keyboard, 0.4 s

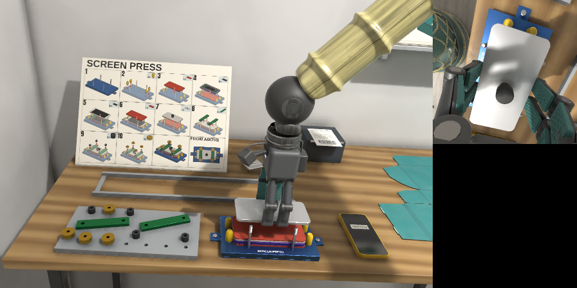R 144 444 601, 0 100 -1, -2 1 100, 73. Base. Camera 533, 3 46 89, 100 -7 0

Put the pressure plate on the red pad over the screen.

> d1 f28 s1 x8
